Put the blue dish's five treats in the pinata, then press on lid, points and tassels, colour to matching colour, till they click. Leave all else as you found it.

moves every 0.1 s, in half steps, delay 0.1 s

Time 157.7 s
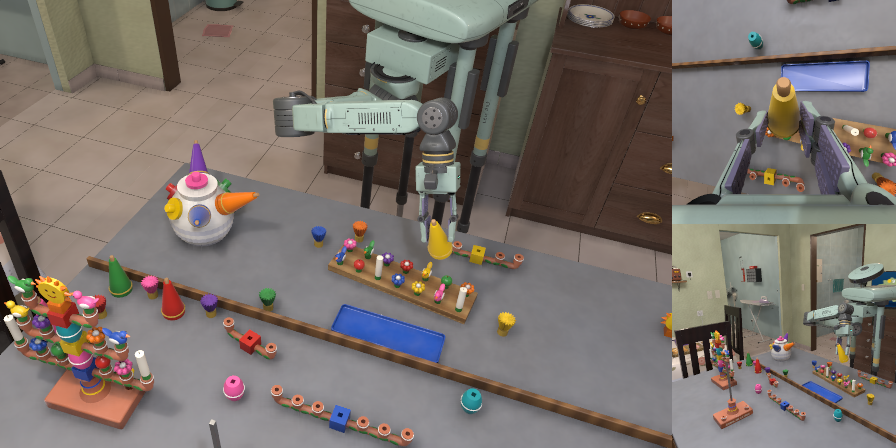C541 R560708487510590458408524531039e482682556

R483494493
hold
hold
hold
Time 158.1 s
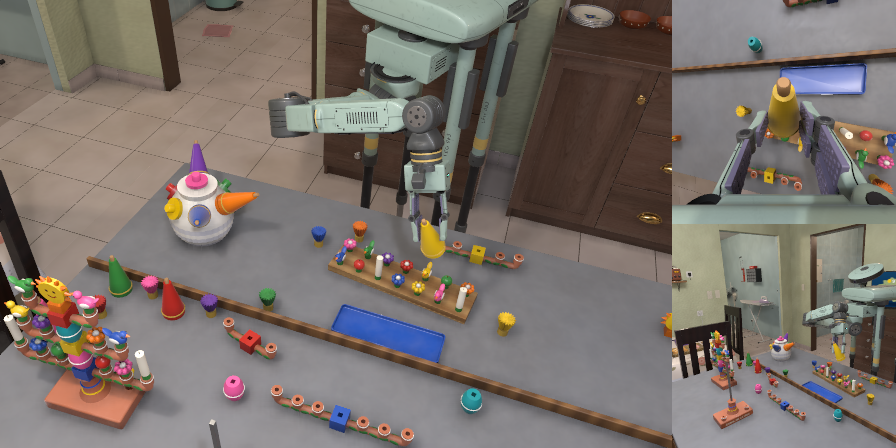C541 R557707486513590458409527530039e479684558

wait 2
B501498500
B502495500
B503492500
B504489500
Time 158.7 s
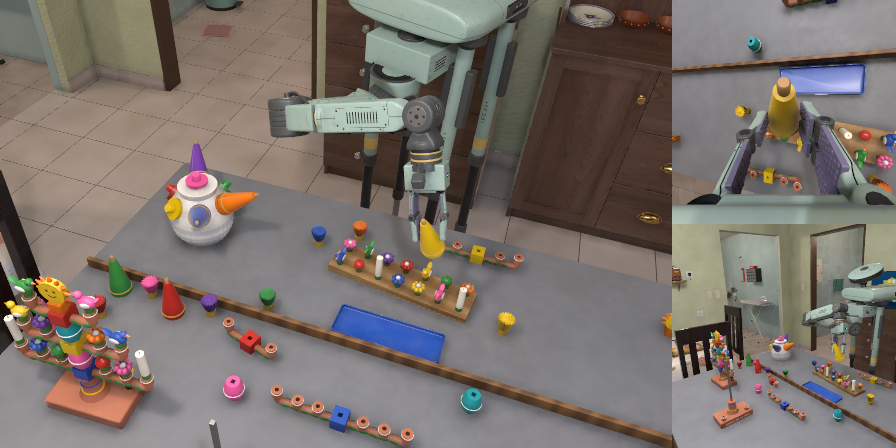C541 R556707486512590458408527530039e478684559

B505485500
B506481500
B507478500
B508476500
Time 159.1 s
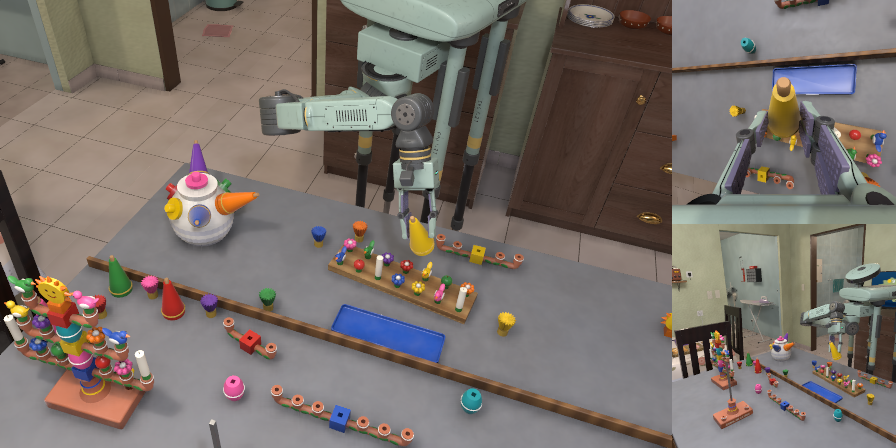C541 R550707489512590458408527530039e472684561

B510473500
B511470500
B511467500
B512465500
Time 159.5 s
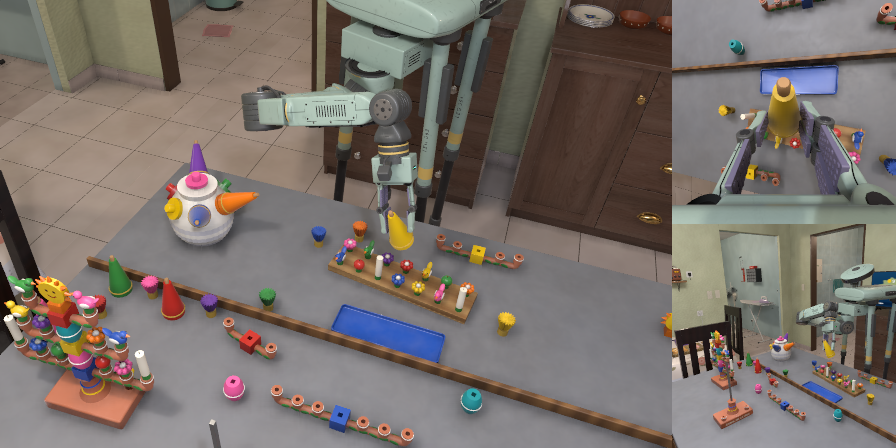C541 R539707493512590458408527530039e461684565

B513462501
B514461501
B514459500
B514458500
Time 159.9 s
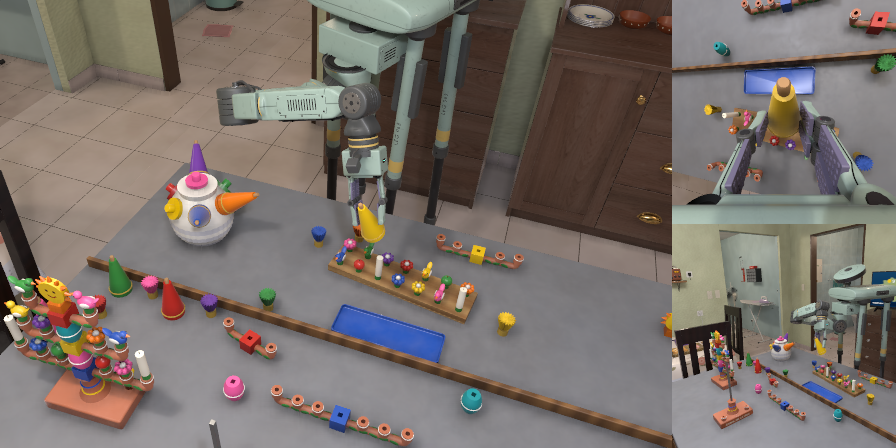C541 R523707498512590458408527530039e445684570

B515457500
B515457500
B515456500
B515455500
